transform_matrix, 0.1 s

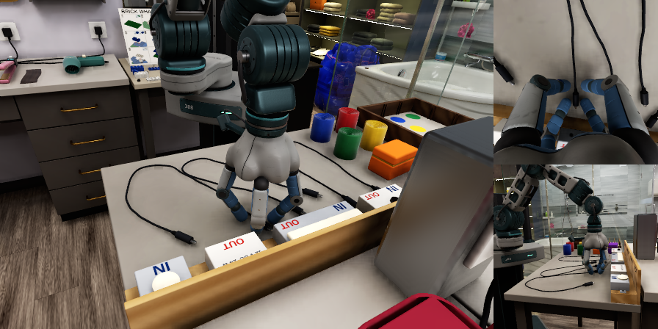R 518 265 18, 0 0 -100, -20 98 0, 33, tips 0 -26 158, 26 0 158, 0 26 157, -26 0 157. Base. Camera 908 334 360, -83 -20 -53, -26 96 5
matrix: -0.981 -0.196 -0.004 0.518 -0.196 0.981 -0.003 0.265 0.005 -0.002 -1.000 0.018; gripper: 0.033; thumb: 0.000 -0.026 0.158; index: 0.026 0.000 0.158; middle: 0.000 0.026 0.157; ring: -0.026 0.000 0.157
base: 0.000 0.000 0.000

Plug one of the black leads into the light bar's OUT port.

matrix: -0.981 -0.196 -0.004 0.518 -0.196 0.981 -0.003 0.265 0.004 -0.002 -1.000 0.018; gripper: 0.026; thumb: 0.000 -0.020 0.158; index: 0.019 0.000 0.158; middle: 0.000 0.021 0.157; ring: -0.021 0.000 0.157
